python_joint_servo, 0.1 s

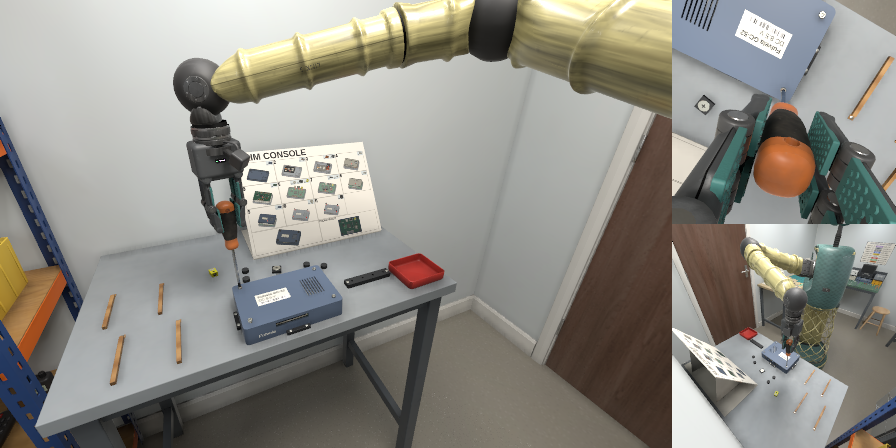R joints 110 35 63 87 107 77 -118, 838 -178 216, -1 -1 -100, 26 97 -2, 31. Torso joints 665. Base. Camera 329 110 472, 57 -70 -44, -77 -63 1
arm.servo_j([1.919, 0.609, 1.106, 1.527, 1.875, 1.352, -2.062])
arm.gripper.move(0.031)
torso.move(0.665)
base.move(0.000, 0.000, 0.000)

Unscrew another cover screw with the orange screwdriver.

arm.servo_j([1.890, 0.620, 1.143, 1.526, 1.851, 1.367, -2.520])
arm.gripper.move(0.022)
